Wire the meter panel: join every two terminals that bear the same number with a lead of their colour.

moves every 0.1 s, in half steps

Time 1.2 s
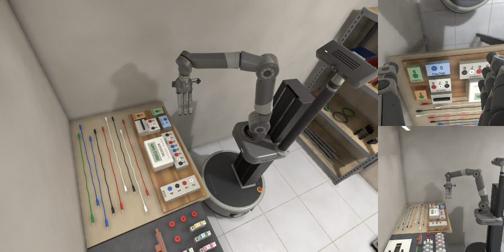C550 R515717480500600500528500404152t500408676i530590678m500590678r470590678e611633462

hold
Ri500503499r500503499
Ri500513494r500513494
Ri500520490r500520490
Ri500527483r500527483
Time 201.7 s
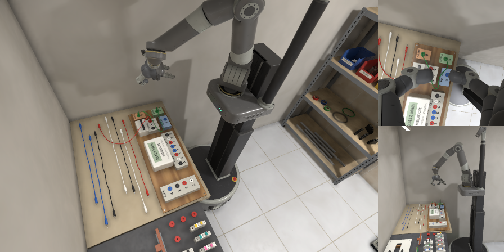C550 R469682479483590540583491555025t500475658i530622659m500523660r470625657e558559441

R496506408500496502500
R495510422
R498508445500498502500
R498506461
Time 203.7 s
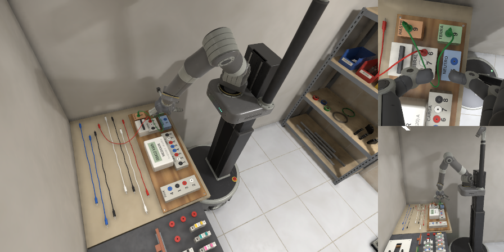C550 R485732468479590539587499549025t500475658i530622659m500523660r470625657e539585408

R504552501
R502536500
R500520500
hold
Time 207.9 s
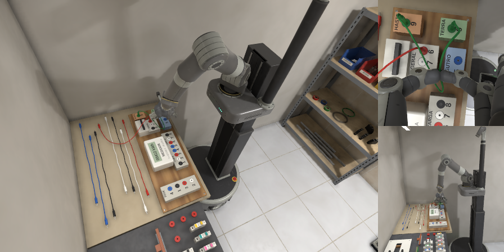C550 R484740468479590538587500549000t500488658i530607671m500506660r470597675e531590409

R500484502i500498501r500498501
R501468506i500495503
R502452514502500498500i500494503
R504444525503502496500i500496502
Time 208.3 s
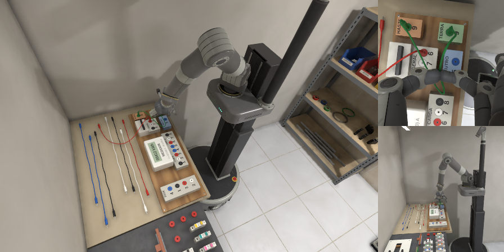C550 R484733469479590538587500549000t500488658i530602673m500506660r470595676e536586409

R507442537505504493500i500497501
R510444552508504489500i500497501e523478511
R513456563508504485500i500497501e504484517
R515470573509504483500i500496502m500486491e486498512
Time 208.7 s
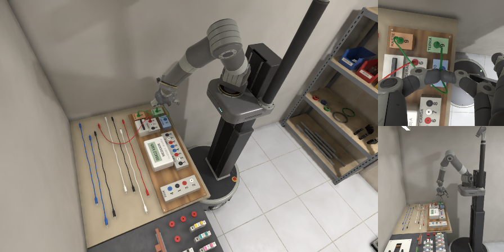C550 R487722480487590542588491546000t500488658i530597675m500506660r470595676e541580413

R517484575508506485500i500497501
R519498576508506485500
R521510576508506485500
R521522574508504485500
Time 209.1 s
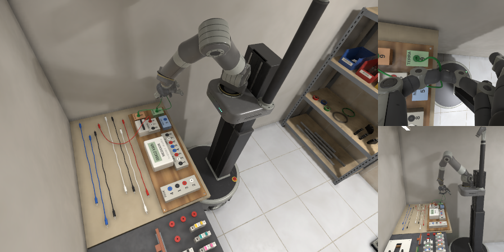C550 R492721497500588548588477542000t500488658i530594676m500506660r470595676e532583417

R520534570508504487500
R520542566508504489500
R519550560506504489500
R518558553503502490500
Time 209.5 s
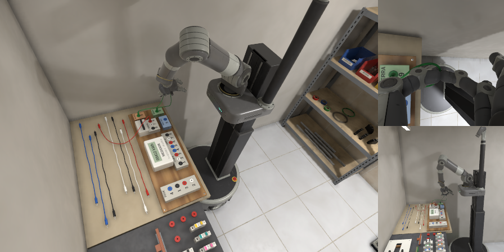C550 R496730512510585552586467537000t500488658i530594676m500506660r470595676e516593421

R517564547503502494500
R516566541503502496500
R514560530
R511552522
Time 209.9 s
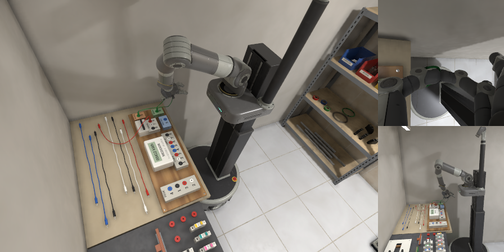C550 R500744521514583554585463536000t500488658i530594676m500506660r470595676e503606428

R510542516
R510530512
R509514509
hold
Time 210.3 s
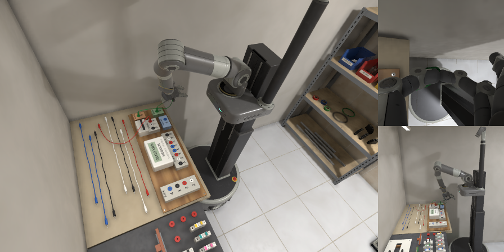C550 R500751523513584553585463537000t500487658i530594676m500505661r470595676e498611432

hold
Rm500487491
Rt500503497i500508496m500496495r500508496
Rt500492499i500517491m500511498r500517491
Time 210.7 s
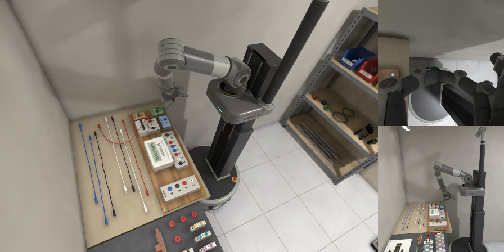C550 R500751523513584553585464537000t500485658i530599674m500505659r470599674e498611432

Rt500483500i500525485m500523500r500522487
Rt500483500i500517489m500523502r500519487
Rt500487500i500513489r500513490
Rt500491499r500508493
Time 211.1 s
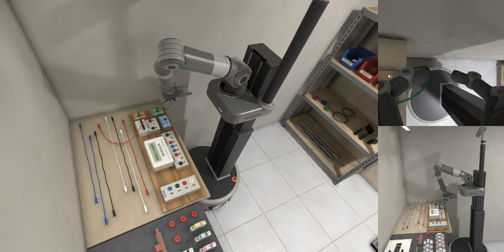C550 R501751524513584553586463536038t500467658i530621660m500528660r470622659e498611433

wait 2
Rt500499500r500503497
Rt500501500
Rt500503500
Rt500504500
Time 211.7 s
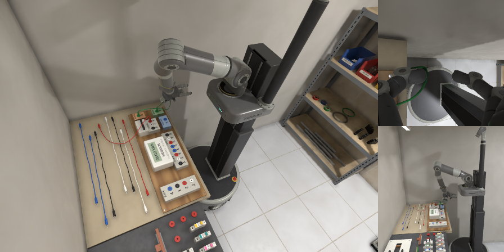C550 R501751524514583553586463536042t500464658i530624657m500529660r470622660e498611432

Rt500504500
Rt500504500
Rt500504500
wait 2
Rt500502500
hold
R500500500
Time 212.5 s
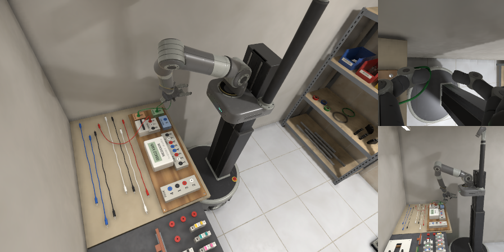C550 R501751524513584553586463536037t500469658i530624657m500529660r470622660e498611432

R494498497
R489492494498500502500
R485480492495496507500
R483466489494494511500
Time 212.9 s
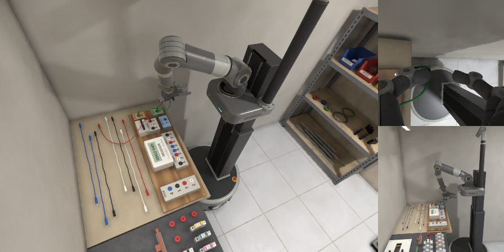C550 R499749522511585552586466538036t500470658i530624657m500529660r470622660e499607433

R482452487492494513500t500500499
R478442483490492515500t500499500
R480436485490492515500
R482432485492494513500
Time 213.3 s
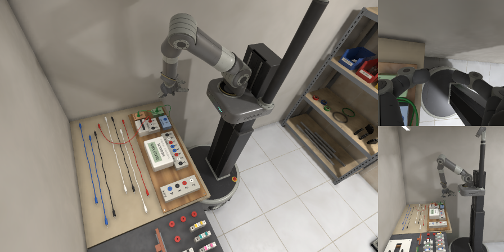C550 R495738519500588547587477544036t500470658i530624657m500529660r470622660e509589441

R480432483495496509500t500499500
R478432483495496507500
R478432483495498505500
R478434485497498504500e561458487
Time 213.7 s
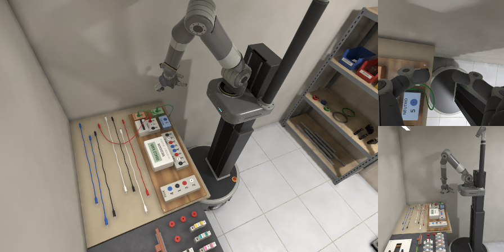C550 R490721515491590542586486548037t500469658i530624657m500529660r470622660e523575441

R478440485
R482450485
R485464490
R489474494
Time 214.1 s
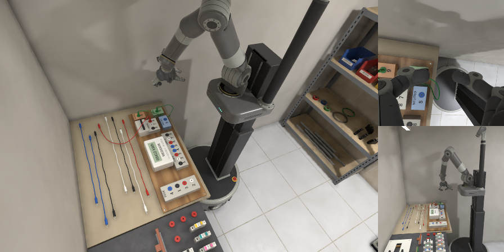C550 R486710512490590541586487549037t500469658i530624657m500529660r470622660e533570437

R494486497
hold
hold
R494498483494502501500t500504500m500496500r500503497
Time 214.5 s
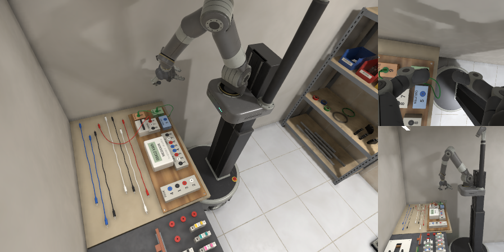C550 R485708511491590542586487549037t500469658i530624657m500529660r470622660e535569436

R490496462488502502500t500505500m500495500
R486500443481502503500m500495500
R483506427479502503500t500503500m500496500r500503497
R479510414478502501500t500502498i500499501m500494497r500502498
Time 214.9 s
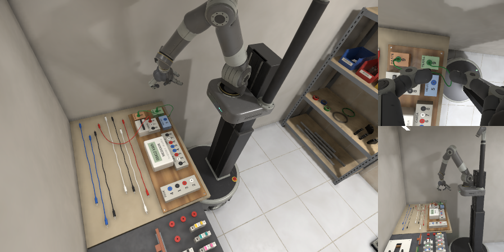C550 R482708499489595530587495548027t500473658i530624657m500524660r470621660e539566440

R476512403478502499500t500501500i500501500m500499500r500504497
R475512399478504499500t500502499i500500501m500494498r500503497
R475514399478504499500t500507497i500494505m500487495r500499501
R475516399480502499500t500500501i500499501m500502501r500502498
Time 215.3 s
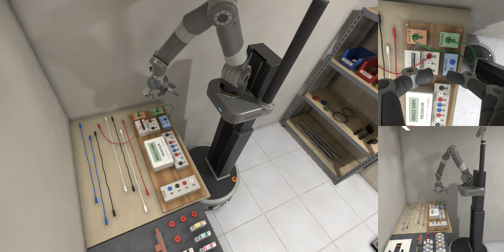C550 R477711479490598517589500546020t500475657i530625657m500519658r470623659e539566440

R475518399480502497500
R475520399481504495500t500497502
R475520399481504495500r500504497e475516492
R473520399481504495500e475518492
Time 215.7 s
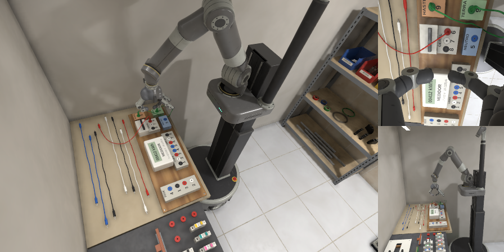C550 R471716454494600502590504543024t500475658i530625657m500522660r470623659e535569437

R474520401483504493500r500502498e472524486
R475522399483502493500
R475524399483502493500
R474526401485504492500
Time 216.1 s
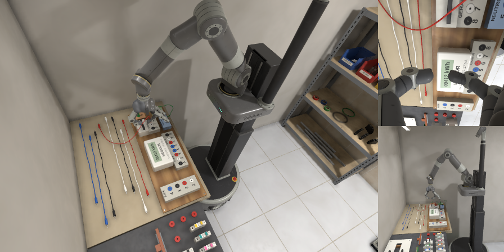C550 R466720431499600490591505540024t500475658i530625657m500522660r470625657e529575432

R472526401485504490500
R472528401485504490500
R474532401485504490500
R474534403485502490500
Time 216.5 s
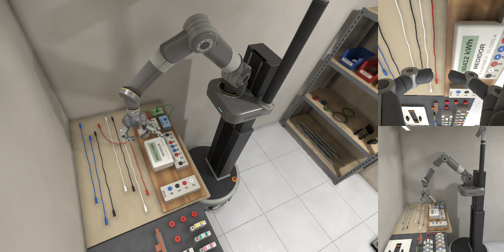C550 R460727408507598480593500537024t500475658i530625657m500522660r470625657e521586425

R474534405485504490500
R474536405486504488500
R474540405486502488500
R474546407486502486500
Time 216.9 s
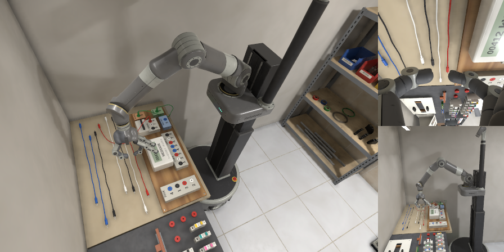C550 R454735386516594471593495536024t500475658i530625657m500522660r470625657e512600419

R475552409488502486500
R476560416488502486500
R479568422488502486500
R482570443491502491500
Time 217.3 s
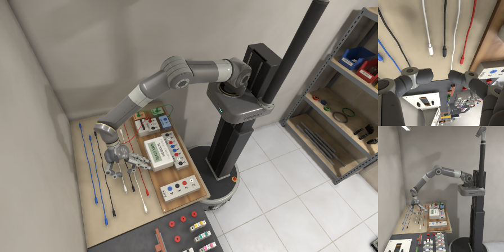C550 R450747367527589463593486535024t500475658i530625657m500522660r470625657e503622415

R488568462495502495500
R493556479
R495542491
R496522499
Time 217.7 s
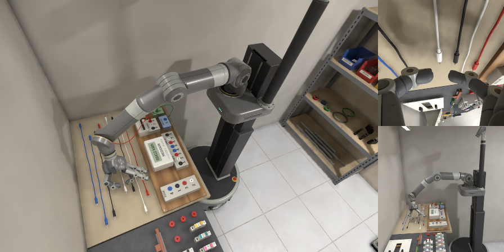C550 R448759360530587462592484535024t500475658i530625657m500522660r470625657e500637414

hold
hold
hold
R504516501
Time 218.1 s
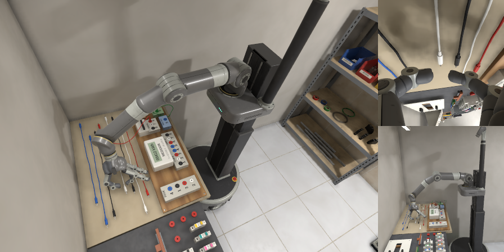C550 R448760361529587461592485535024t500475658i530625657m500522660r470625657e500638414

R506530501498498498500
R506534503
R502530502
R502524500
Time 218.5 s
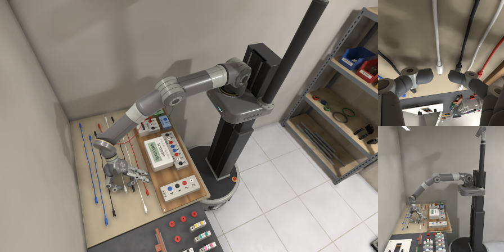C550 R449767361530587461592484536024t500475658i530625657m500522660r470625657e499644415

R500518500
R500510502
hold
R502504502502500500500
